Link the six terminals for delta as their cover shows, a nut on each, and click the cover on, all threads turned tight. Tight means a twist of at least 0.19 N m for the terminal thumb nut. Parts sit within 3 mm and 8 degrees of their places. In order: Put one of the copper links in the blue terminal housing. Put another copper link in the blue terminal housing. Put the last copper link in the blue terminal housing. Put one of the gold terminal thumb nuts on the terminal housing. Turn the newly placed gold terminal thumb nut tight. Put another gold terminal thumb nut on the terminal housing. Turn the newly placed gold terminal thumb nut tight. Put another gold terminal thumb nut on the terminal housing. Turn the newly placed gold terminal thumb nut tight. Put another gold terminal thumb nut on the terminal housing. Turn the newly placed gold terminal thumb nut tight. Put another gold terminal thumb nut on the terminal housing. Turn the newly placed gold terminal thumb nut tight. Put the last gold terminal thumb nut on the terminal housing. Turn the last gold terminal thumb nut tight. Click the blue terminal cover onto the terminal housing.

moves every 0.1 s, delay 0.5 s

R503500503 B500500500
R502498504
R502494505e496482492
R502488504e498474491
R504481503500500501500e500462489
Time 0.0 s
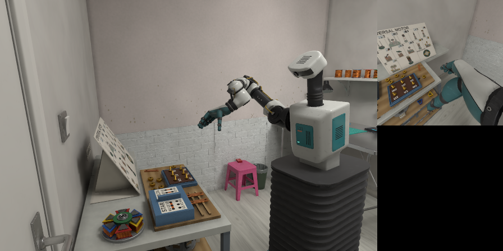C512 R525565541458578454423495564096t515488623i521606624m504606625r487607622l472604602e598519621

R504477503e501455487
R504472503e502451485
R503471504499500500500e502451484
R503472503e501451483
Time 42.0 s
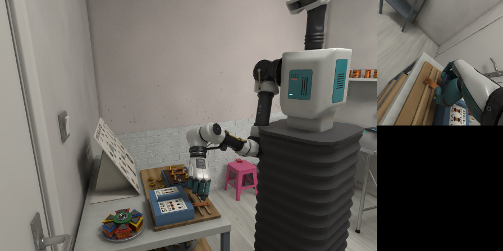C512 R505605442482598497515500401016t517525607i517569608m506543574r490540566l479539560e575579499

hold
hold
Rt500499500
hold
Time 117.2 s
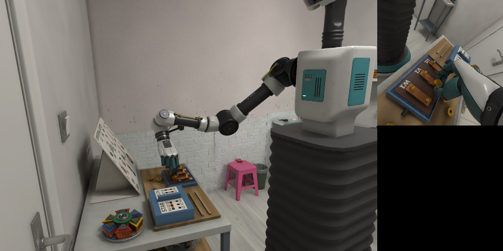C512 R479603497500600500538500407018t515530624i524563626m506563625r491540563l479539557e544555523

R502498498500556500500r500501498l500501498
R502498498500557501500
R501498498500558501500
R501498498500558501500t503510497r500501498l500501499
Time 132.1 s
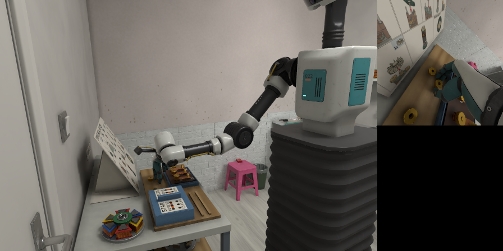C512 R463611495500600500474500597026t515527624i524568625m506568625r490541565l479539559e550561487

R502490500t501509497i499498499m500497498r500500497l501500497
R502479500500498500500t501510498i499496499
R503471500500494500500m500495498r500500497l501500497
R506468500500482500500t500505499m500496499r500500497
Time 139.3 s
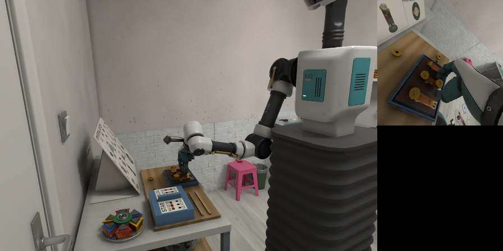C512 R492602500500600499468501595033t515523624i524570625m506571625r490542558l479540553e575577496

R501498499500441500500r500500501
R501499499500443500500
R501499499499445500500l500500501
R500498499499447500500
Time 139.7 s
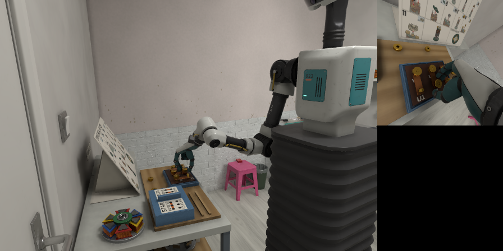C512 R493602501500600500409500542034t515522624i524571625m506572625r490540565l478539557e587580513

R500498500499449499500
R499498500500450499500
R499498500500449499500t500503500i500498500m500497500
R498498499499448500500t500504499i499499500m500498499r500500499
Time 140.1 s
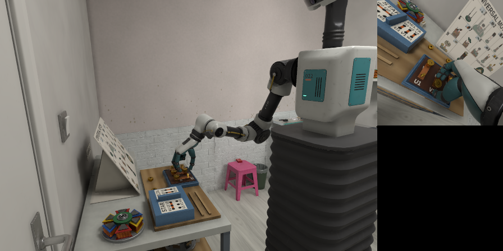C512 R493602501500600501406500466035t515522624i524571625m506572625r490540566l479539559e586570543

R499498499499446500500t500504500i500497500m500495500r499500500
R499499499500443500500t500509500i500491500m500495500r499500500
R500499499500441500500r500500501
R500499498500456499500t500503500i500496500m500495500r501500500
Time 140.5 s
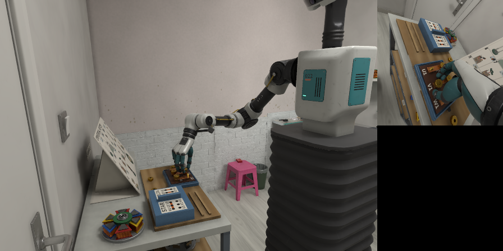C512 R493602501500600501449500414035t515522624i524571625m506572625r490540566l479539560e575557557

R501498499500478499500t500498500i500502500m500495500
Rt499503499i499498500m500499500
R502498501501499500500t499509498i499496499m500499499r500500498l500501498
Ri499495499r500500497l501500497
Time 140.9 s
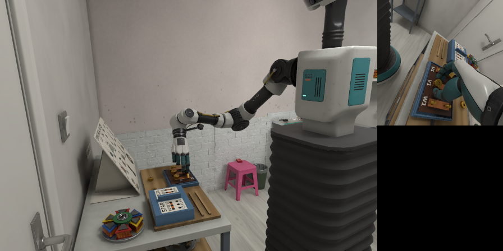C512 R492602501499600500517500401025t515527624i524567625m506567625r490540566l479539560e561558546

Rt500508498m500497498l501500497
R501499499501509500500i500495499r500500497l501501497
R501499500501530500500r500500497l501500498
R502498500500548500500m500497499l500500498
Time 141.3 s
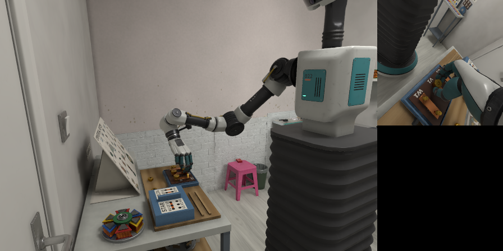C512 R492602501500600499553499415020t516528624i524565625m506563626r490540566l479539560e554559534

R502498500499556500500t501508498r500500497l500500498
R502498500499556501500t502509498i498495499m500496499l500500498
R501499499500554501500t503510498i498494499r499500497l500501498
R502499498500552501500i498493498m500495498r499501498l500501498
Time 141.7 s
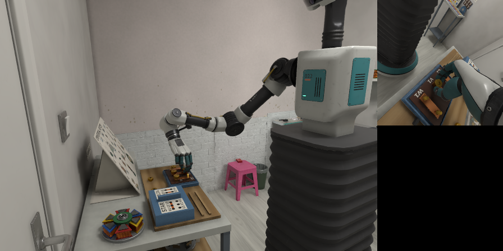C512 R492602501500600500551500414018t515530624i524564625m506563625r491540563l479539556e554559534

R501499498499551500500t503509498m500494498
R501499498499551500500r500501499l500501499
R501499498500552500500t504510497i499494498m500495498r500501499l500501499
R501499498501553500500
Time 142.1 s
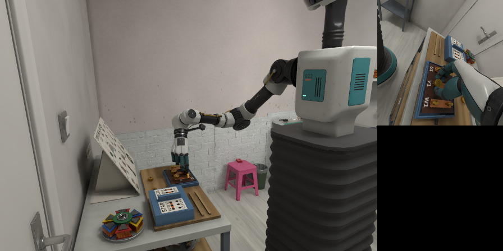C512 R492602501500600500487500401017t514531624i524564626m506564625r491540559l479540554e567557553

R501499499501555500500
R500499498501558500500r500501499
R500499498501560500500
R500499498501561500500
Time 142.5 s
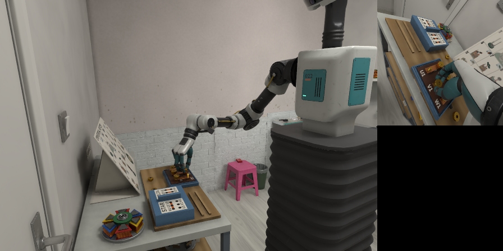C512 R493602501500600499427500431017t514531624i524563626m506563625r490541557l479541552e580560555

R500499498501562499500
R500499498501561499500
R500499498501562499500
R499499498501562499500
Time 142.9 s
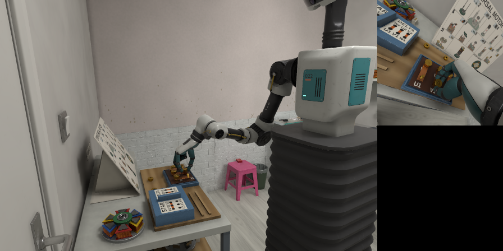C512 R493602501500600499400500497017t515531624i524563625m506563625r490542556l478542551e588576532

R499498498500556499500t502507498i499496499m500498499
R500498499501534499500t501502500i500499500m500499500
R500498499501514499500t501499500i500502500m500501500
Rt501497500i500504500m500503500
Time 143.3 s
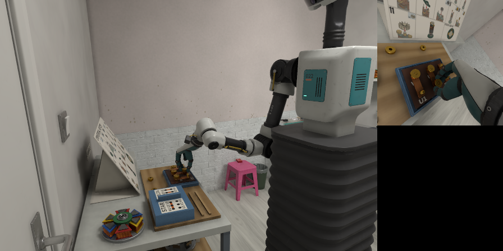C512 R493602501500600499429501570017t515531624i524563625m506563624r490542556l478542551e584580504

R501498499500494500500t501494500i500508500m500507500r500500501l500500501
R501497499500473500500t501493500i500507500m500508500r500500503l500499504
R502497499500453500500t500495500m500505501r500499504l500499503
R503497499500441500500t500498500r500498507l501498505
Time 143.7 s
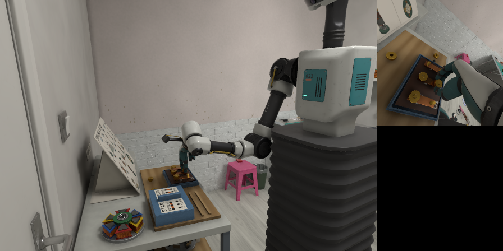C512 R492602500499600499489500599018t514530624i524563625m506563625r490542556l478542551e571575494

R503497500500439500500r500500504l500499503
R502497500500439500500r500500504l500500503
R501498500500439501500r500500502l500500502
R501499500500439501500r500499503
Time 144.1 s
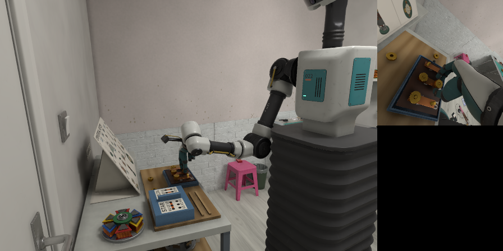C512 R492602500499600500480500598030t515524624i524570625m506569625r490542557l478541552e573576494

R501499500500440501500
R501498499500442500500l501500501
R501498499500444500500
R500498499499446500500
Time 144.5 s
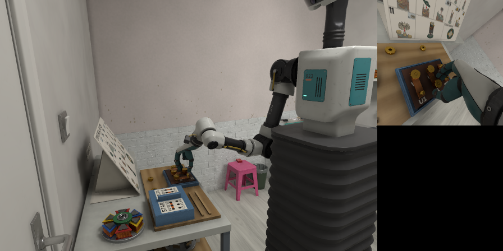C512 R493602501500600500416501554034t515522624i524571625m506571626r490541563l478540557e586580509

R500499499499447499500l500499501
R499499499500448499500
R499498499500449500500
R499498500499450500500t500502500i500499500m500499500
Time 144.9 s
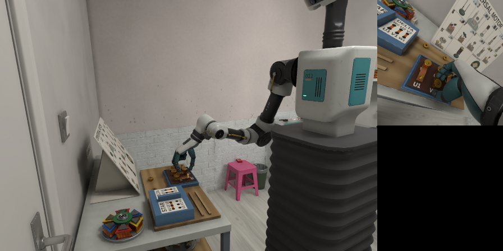C512 R493602501499600501402500479034t515522624i524572625m506571626r490540566l478540559e587573539

R499499500499448499500t500506499i499497500m500497499r500500499l500501499
R499499500500445499500t500508500i500492500m500491500r499500500l500501500
R499499499500442500500i500490500m500495500r499500500
R500499498500445500500t500503500i500495500m500495500r500500501
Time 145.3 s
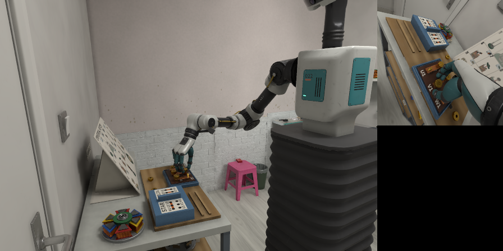C512 R493602501500600501440500420034t515522624i524572625m506571626r490540566l479539560e577558557

R501499498500463499500t500503500i500500499m500500499l501499500
Rt500500499i500497499m500499499
Rt500505499i499495499m500498499r500500498l500500499
Rt500509498i499493499m500495499r500500497l500500497
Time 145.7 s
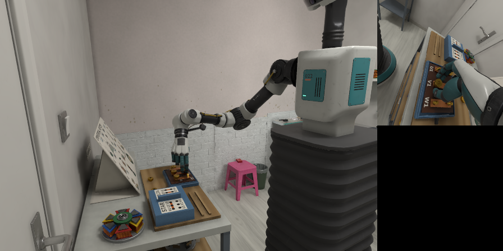C512 R492602501499600500504500400026t515527624i523568625m506568625r490540566l478539559e564558549

Rt501511497i499493498l501500497
Rt501509498r500500497l501501497
R501498500500505500500r500500497l501501497
R501498500500524500500r500500497
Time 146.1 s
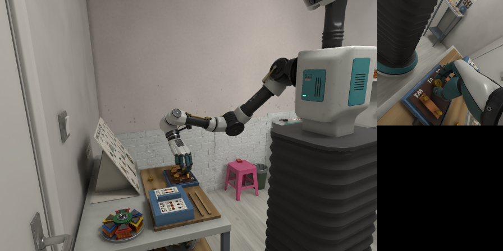C512 R492602501500600499553499415021t515529624i524565625m506564625r490540567l479539560e554559534

R502498501501545500500t502510497m500496498r500500497l500500498
R502498501500556500500m500495498r500500497l500500498
R502498500499557501500i499493498l500500498
R502498499499554501500r500501498l500501498
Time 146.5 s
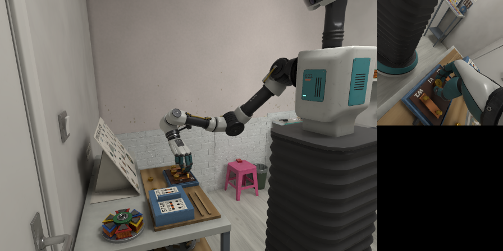C512 R492602501500600499553500415018t515531624i524564625m506563625r490540563l479539557e553559534

R502498498499552501500
R502498498499551500500
R502498498499551500500t503509498i498492498r500501499l500501499
R502498498500552500500
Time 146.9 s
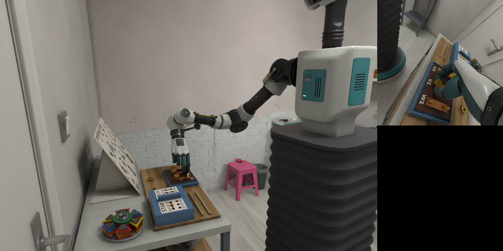C512 R492602501500600501509501400018t514531624i524564625m506564625r490540560l479540554e563558547

R501498498500554501500
R501498498500556501500t504509497r499501499
R501498498500558500500
R501499497501560500500
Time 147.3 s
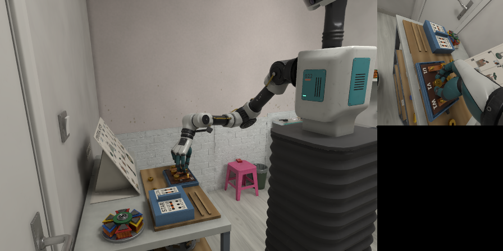C512 R492602501500600500443500418018t514531624i525564625m506563625r490541558l479541552e576557557

R500499497501561499500
R500498497501562500500
R500498497500562500500
R500498497500562500500
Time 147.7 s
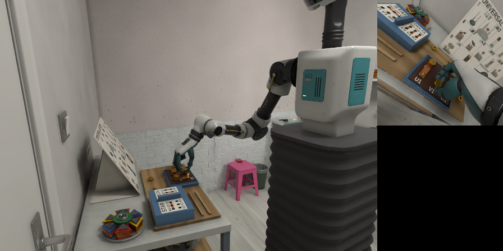C512 R493602501500600499404499474018t515531624i524564625m507563625r490542557l478542551e587572542

R499498498500562499500
R499498498501558499500t502508498i499495499m500497499r500501499
R499498498501539500500t501503500i500499500m500499500r500501500
R499498498501518500500t500499500i500501500m500501500r500499500
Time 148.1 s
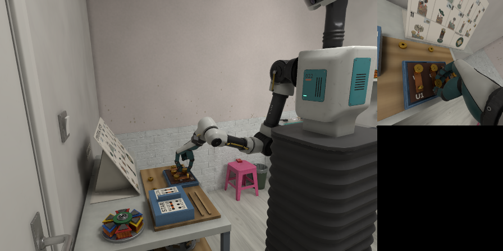C512 R493603501500600499414501551018t515530624i524563625m506562624r490542556l478542551e587580511

R500498499500504500500t501497500i500504500m500503500r500499500
R500498499500497500500t501495500i500506500m500505500
R501497499500478500500t501493500i500507500m500508500r500499504l500498504
R502497499500457500500t500496500m500506500l500499503
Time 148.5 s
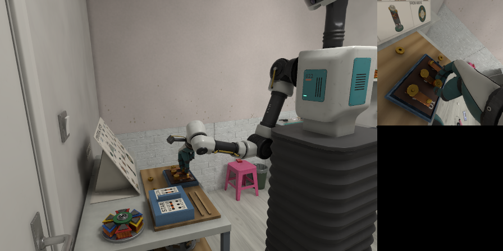C512 R493603501500600499476501597018t515530624i524563625m506562624r490542556l478542551e574576495

R503497500500442500500r500499507l501498506
R502497500500439501500l500500503
R502497500500438501500r500500504l500500503
R501498500500439501500r500500502l500500502
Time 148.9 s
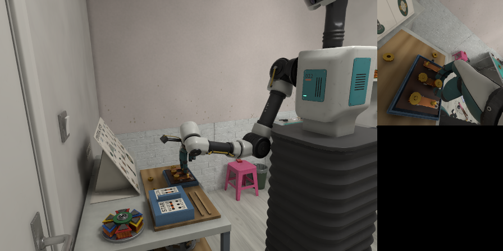C512 R492602500500600500490500600025t515527624i524567626m506566625r490542556l478542551e570575494

R501498500500439501500r500500502
R500498500500439501500
R501498499500441500500l501500501
R501499499500443500500
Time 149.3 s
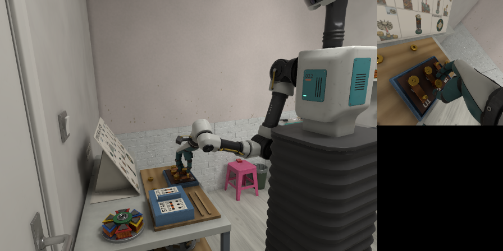C512 R493602500500600499432501573034t515522624i524572625m506572625r490540563l478540557e583580503

R501499499499446500500
R500499499499447500500l500499501
R499498499499449499500
R499498500500450499500
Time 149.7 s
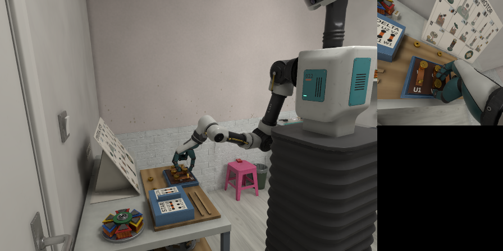C512 R493602501500600500400500501034t515522624i524572625m506572625r490540566l478540558e588577529

R499498500500450499500i499499500
R499499500500447500500t500504500i499497500m500498500r500500499l500500499
R499499499499445500500t500505501i500494500m500495501r500500501
R499499499499443500500t500501500i500499500m500499500r500500501
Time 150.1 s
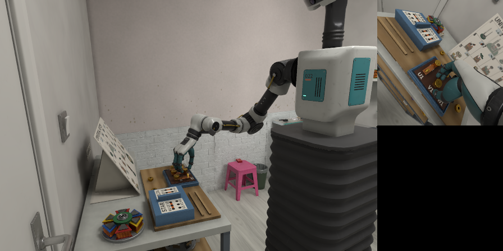C512 R493602501499600501425500434034t515522624i524572625m506572625r490540566l479539559e581562555

R500499498500443499500t500505499i500496499m500497499r500500499
R500498498500459499500t500505500i500494500m500495500r500500499l501500501
R501498498501480499500t500503500i500495500m500496500
Rt500497500i500496500m500496500r500500501
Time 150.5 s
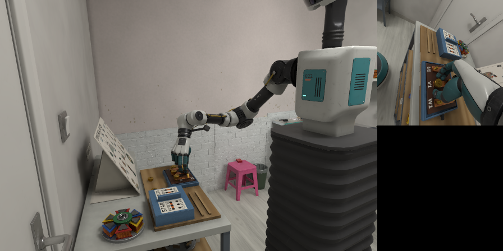C512 R493602501499600501483501402033t515523624i524571625m506571625r490540566l479539560e568557554

Rt500500499i500499500m499500500
R501498501500500500500t500505499i499497499m500498499r500500499l500501499
R501498500t501510498i499495498m500497499r500500497l500500497
Rt501510498i499494498
